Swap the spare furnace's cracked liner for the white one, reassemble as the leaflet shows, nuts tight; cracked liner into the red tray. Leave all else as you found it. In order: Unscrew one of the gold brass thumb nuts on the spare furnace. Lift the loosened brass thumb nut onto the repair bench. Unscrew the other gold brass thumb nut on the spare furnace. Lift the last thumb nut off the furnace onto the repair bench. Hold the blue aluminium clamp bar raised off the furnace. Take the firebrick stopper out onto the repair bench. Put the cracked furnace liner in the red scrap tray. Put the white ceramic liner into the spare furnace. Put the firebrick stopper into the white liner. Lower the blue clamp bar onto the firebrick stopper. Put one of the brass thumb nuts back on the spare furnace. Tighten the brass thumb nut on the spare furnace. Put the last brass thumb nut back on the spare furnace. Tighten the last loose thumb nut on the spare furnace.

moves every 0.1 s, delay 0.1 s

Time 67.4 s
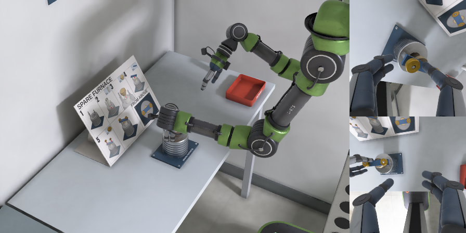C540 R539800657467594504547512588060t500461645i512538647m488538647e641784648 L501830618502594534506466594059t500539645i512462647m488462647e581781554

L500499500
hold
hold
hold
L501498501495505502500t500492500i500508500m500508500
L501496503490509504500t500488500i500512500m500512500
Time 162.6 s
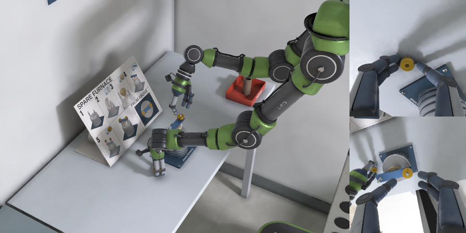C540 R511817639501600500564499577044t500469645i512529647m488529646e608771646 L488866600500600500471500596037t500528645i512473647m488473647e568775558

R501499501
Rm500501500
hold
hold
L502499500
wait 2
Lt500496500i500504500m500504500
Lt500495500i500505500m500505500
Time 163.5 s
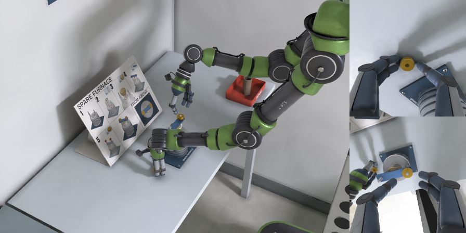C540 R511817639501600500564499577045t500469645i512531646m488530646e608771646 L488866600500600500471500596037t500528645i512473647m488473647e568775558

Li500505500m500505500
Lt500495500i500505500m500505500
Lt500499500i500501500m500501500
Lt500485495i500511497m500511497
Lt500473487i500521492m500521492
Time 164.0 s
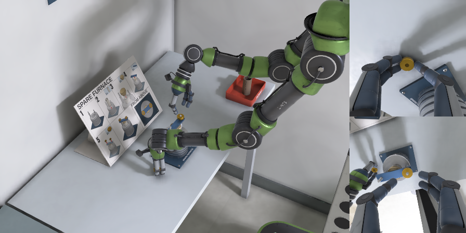C540 R511817639501600500564499577045t500469645i512531646m488530646e608771646 L488866600500600500471500596025t500521645i512479646m488480646e568775558

Lt500472486i500523491m500523491
R503498501500500501500 L501497500t500476488m500522491
R509494504500499503500 L502488500t500478490i500522491m500521491
R517489510501497505500 L502476501t500479491i500521492m500520492
R528483517502495509500 L503461502500502500500t500480491
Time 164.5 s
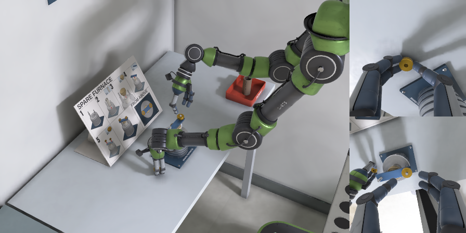C540 R512816639499600501563500577045t500469645i512531646m488530646e609771646 L488865600500600500471500596019t500517643i512481646m488481646e569775558

R538477523502494512500 L505449504500504500500i500520492
R546473528502493515500 L507439507499507500500
R550470531503492516500 L509433509499510500500
R549471531503492515500 L509429511499511500500t500481492i500519493m500519493
R545473529503492514500 L510429512499512499500
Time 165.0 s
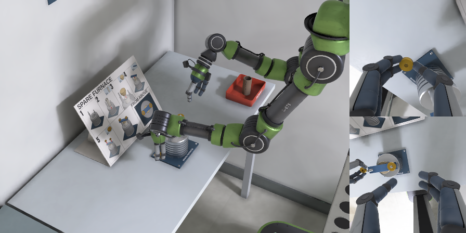C540 R527807649481598503556508583045t500469645i512531646m488530646e626780648 L489844602500600500479500598019t500517643i512481646m488481646e575778556

R537478524502493511500 L513430515498512499500
R528483518502495509500 L517434520498513499500m500518493
R518489511 L524446530498514499500
L531461539499514499500
L532482540499512499500t500482493i500518493
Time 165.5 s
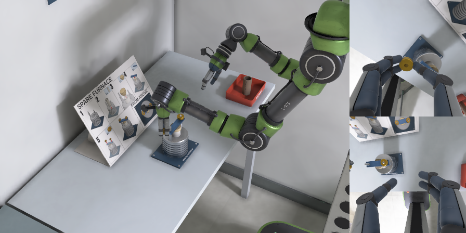C540 R539800657467594504548513587045t500469645i512531646m488530646e641784648 L497818611500600498498502600019t500518644i512481646m488482646e575778560

L528500535499509500500
L519512524
L511515513
L505512505t500483493i500517494m500516494
Li500516494
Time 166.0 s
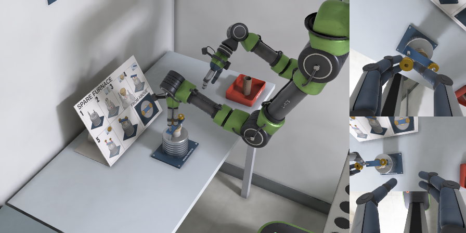C540 R539799657468595504548513587045t500469645i512531646m488530646e641784648 L504820621500600496506504600019t500518644i512481646m488482646e577778563

hold
L502500499
hold
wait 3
R501500499 Lt500484494m500515494
hold
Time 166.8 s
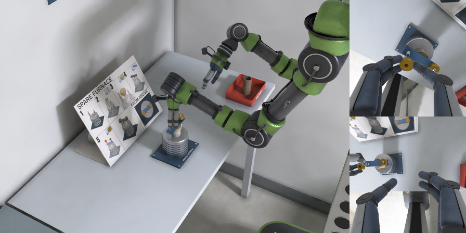C540 R539799657468595504548513587045t500469645i512531646m488530646e641784648 L504821621500600497506503600019t500518644i512481646m488482646e578779563

R501500498
hold
R501499499
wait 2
L500500500
L498501500
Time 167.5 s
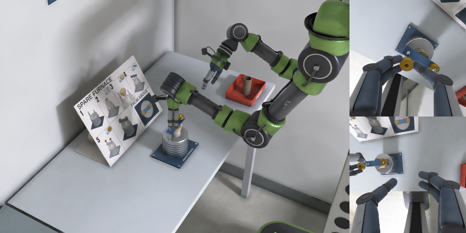C540 R539800657468595504548513587045t500469645i512531646m488530646e641784648 L504821621500600497506503600020t500518644i512481646m488482646e578779563

L496502500
L495503500
L495504500
L496505501
L496505501
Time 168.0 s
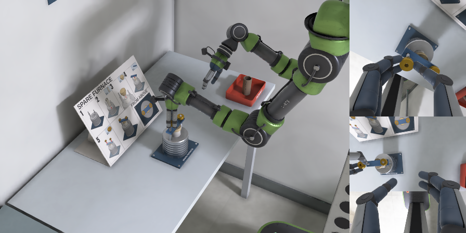C540 R539800657468595504548513587045t500469645i512531646m488530646e641784648 L502822621500600497506503600020t500518644i512481646m488482646e576778563

L497505500
L498506500
L500507500
L501507500
L501507500
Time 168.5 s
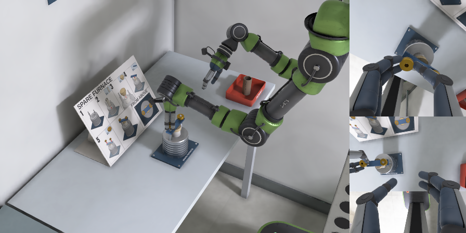C540 R539800657468595504548513587045t500469645i512531646m488530646e641784648 L501825621500600497506503600020t500518644i512481646m488482646e576778563

L501507499
L501507499
L501507499
L501506500
L501504500
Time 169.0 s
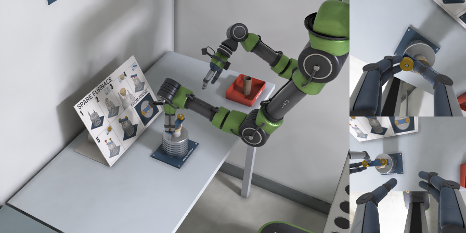C540 R539800657468595504548513587045t500469645i512531646m488530646e641784648 L501828621500600497506503600019t500518644i512481646m488482646e576778563

L501499500
hold
hold
hold
hold
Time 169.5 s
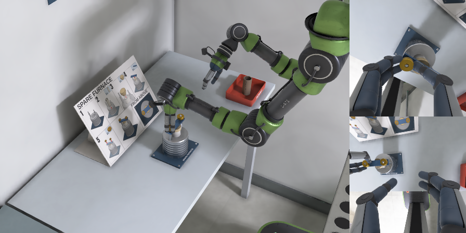C540 R539800657468595504548513587045t500469645i512531646m488530646e641784648 L501828621500600497506503600019t500518644i512481646m488482646e576778563

hold
Lt500485495i500514495m500514495
Lt500493498i500507498m500506498
Lt500501500i500499500m500499500
L501500500t500502500i500498500m500498500
Lt500503500i500497500m500497500
L501500499501500500500t500503500i500497500m500497500
L501501498505500499500t500510500i500490500m500490500
L501501497509500499500t500516500i500484500m500484500
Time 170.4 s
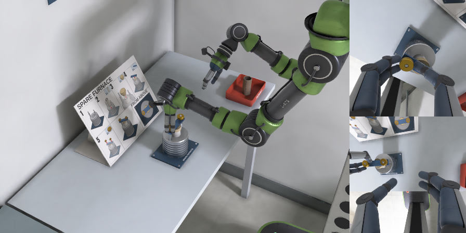C540 R539800657468595504548513587045t500469645i512531646m488530646e641784648 L501828621500600497506503600028t500523645i512477646m488478646e576778563

L501502496512500499500t500514500
L501502495513500500500t500509500i500492500m500491500
L501503495514500500500t500504501
L501503495514500500500
L500503495514500499500
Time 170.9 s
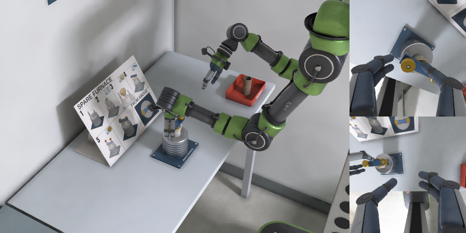C540 R539800657468595504548513587045t500469645i512531646m488530646e641784648 L501829620501599511506489599058t500538645i512463646m488463646e578779559

L501503495514500499500
L500503495514500499500
L502503494513500499500
L509502485510500500500
L516502476
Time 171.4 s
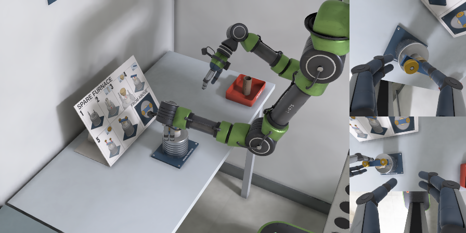C540 R539800657468595504548513587045t500469645i512531646m488530646e641784648 L501830619502595531505469595059t500539646i512463646m488462646e581781554

L516501469
L510500468
L496499472
L483499479t500494499
L472499492t500494499
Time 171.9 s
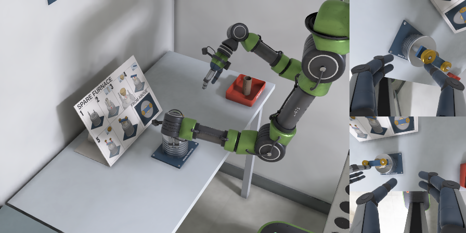C540 R539799657467594504548513587045t500469645i512531646m488530646e641784648 L506831609502594535506465594064t500543646i512463646m488462646e587783550

L466499505t500496499
L470500519
L485501527t500504501
L504499527t500507501
L520498521t500508501
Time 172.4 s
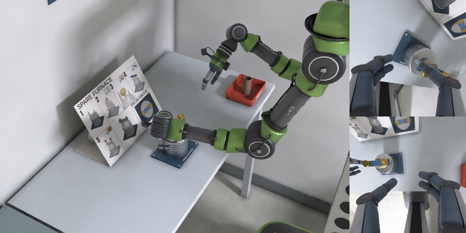C540 R538800657468595504548513587045t500469645i512531646m488530646e641784648 L495831610502594535506465593053t500532644i512463646m488462646e577780552

L531498508t500508501
L535498494t500506501
L528499481
L514500474t500496500
L496501475t500494500
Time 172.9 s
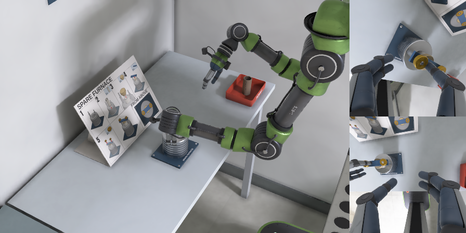C540 R540799657467594504548513587045t500469645i512531646m488530646e642785648 L505831612502594534505465594066t500545646i512463646m488462646e586783551

L481501481t500494500
L472500494t500493500
L466499506
L468500519t500496500
L483502528t500503500
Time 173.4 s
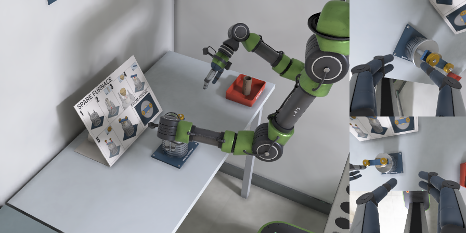C540 R540799657467594504548513587045t500469645i512531646m488530646e641784648 L499831607502594535507465593053t500532645i512463646m488462646e579780551

L503501527t500508500
L520499521t500510501
L532497508t500509501
L535498494t500506500
L528499481
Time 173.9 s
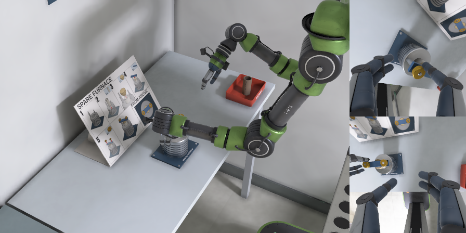C540 R539800657468595504548513587045t500469645i512531646m488530646e642785648 L500831615502594535505465594064t500544646i512463646m488462646e583782553

L514500474t500497500
L496501475t500495500
L481501481t500495500
L472500494t500494500
L467499507t500495500
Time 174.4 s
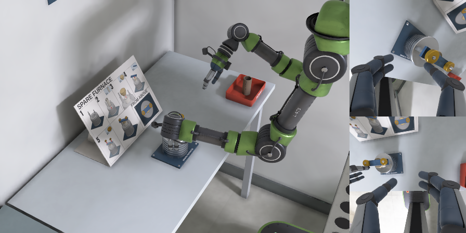C540 R540799657467594504548513587045t500469645i512531646m488530646e641784648 L505831606503594535507465593062t500542645i512463646m488462646e584782550

L470500520
L485501529
L505500533t500508501
L521498533t500509501
L524498524t500508501
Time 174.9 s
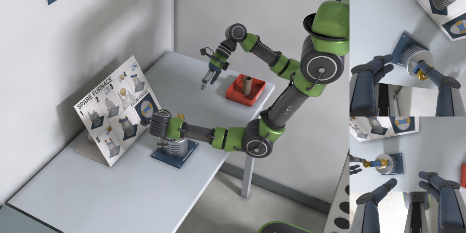C540 R538800657468595504548513587045t500469645i512531646m488530646e641785648 L496832614502594535506465594056t500536645i512463646m488462646e578780554

Lt500505500
Lt500501500
Lt500498500
hold
hold
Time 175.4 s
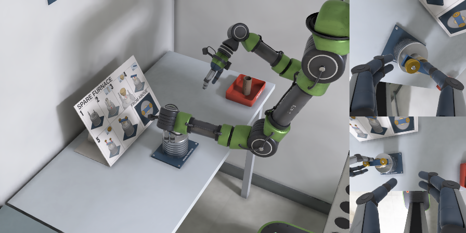C540 R539799657468594504548513587045t500469645i512531646m488530646e641784648 L501831618502594534506466594061t500540646i512463646m488462646e580781554

L502499500
L503498500
L508498494
L516498483
L518499473
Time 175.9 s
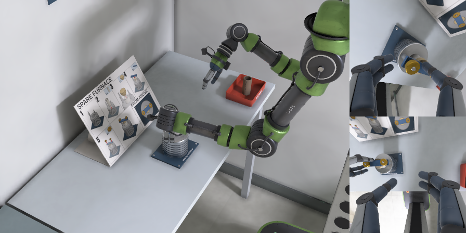C540 R539799657468595504548513587045t500469645i512531646m488530646e641784648 L502831618502594534506465594060t500539646i512463646m488462646e582782553

L515499468
L503499470
L489499475
L477499486t500497499
L470499499t500497499
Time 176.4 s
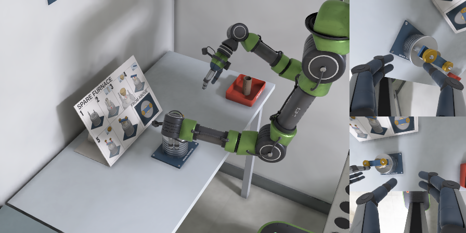C540 R539799657467594504548513587045t500469645i512531646m488530646e641784648 L505831608502594535506465594062t500541646i512463646m488462646e587783550

L467499513t500497499
L476501525t500503500
L494501529t500507501
L512500526t500511502
L528498515t500511502
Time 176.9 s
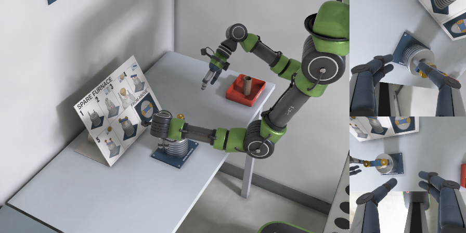C540 R538800657468595504548513587045t500469645i512531646m488530646e641784648 L495832612502594535506465594053t500532644i512463646m488462646e578780553

L536498502t500510501
L533499487
L521499476t500499500
L504500474t500497500
L487501478t500496500
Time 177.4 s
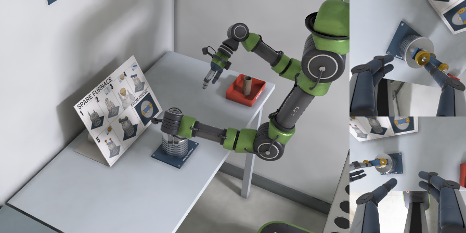C540 R540799657467594504548513587045t500469645i512531646m488530646e642785648 L506831612502594534506466594065t500545646i512463646m488462646e586783551

L477501489t500495500
L470500501t500495500
L468499514t500496500
L476501525
L494501528t500507501
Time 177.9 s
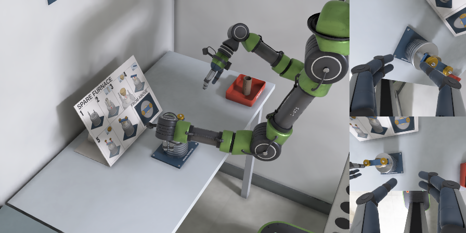C540 R539799657467594504548513587045t500469645i512531646m488530646e641784648 L498831607502594535507465593051t500530644i512463646m488462646e578780552

L513500525t500511501
L530498516t500512501
L541498505t500510501
L534498504t500504500
L509498514500501500500t500499500
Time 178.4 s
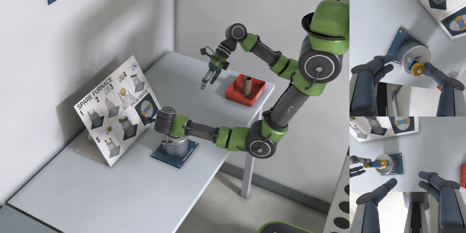C540 R538800658468595504548513587045t500469645i512531646m488530646e642785648 L501832615502594534505466594065t500545646i512463646m488462646e582782553

L483499516t500497500
L465501502t500496500
L472501490t500496500
L496500489
L521498493
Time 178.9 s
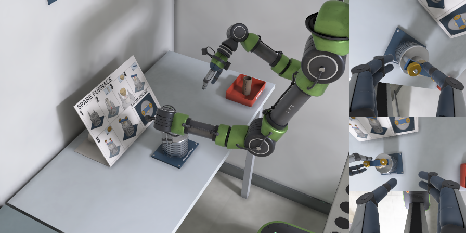C540 R538800657468595504548513587045t500469645i512531646m488530646e641784648 L497832616503594534506466594061t500540646i512463646m488462646e577780554

L538498494
L530498499
L508499508t500495499
L489499515
L485500514t500499500
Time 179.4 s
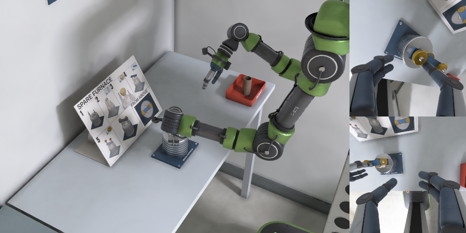C540 R540799657467594504548513587045t500469645i512531646m488530646e642785648 L505831615502594534506466594060t500540646i512463646m488462646e585783552

L490500509
hold
hold
hold
hold
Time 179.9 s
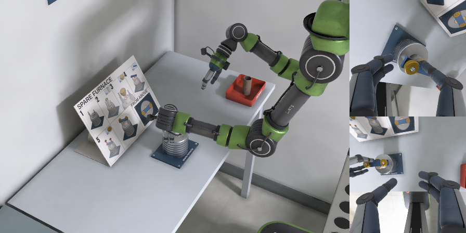C540 R539800657468595504548513587045t500469645i512531646m488530646e641785648 L501831619502594534506466594059t500539646i512463646m488462646e581781554

hold
hold
L499500500
L500500499
hold
